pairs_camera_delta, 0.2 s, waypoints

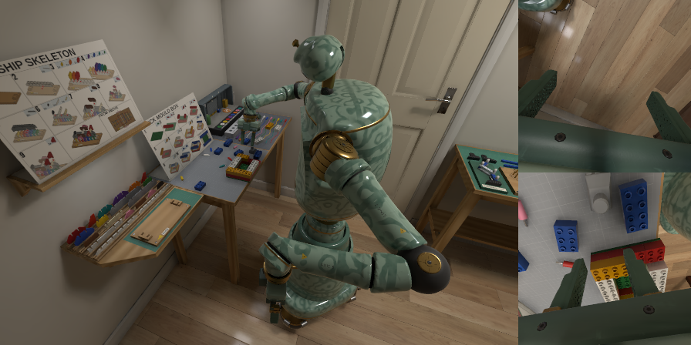R -62 -159 1361, -10 92 39, 94 22 -27, 46. L 45 347 711, 0 79 61, -10 61 -79, 110. Base. Camera 792, 0 -79 -61

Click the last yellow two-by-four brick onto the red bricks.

R: position x=+24 y=-36 z=+46 rotation rx=+2.4 ry=+1.4 rz=-0.2 | L: position x=+0 y=+0 z=+0 | base forward=+0 left=+0 turn_left=+0.0
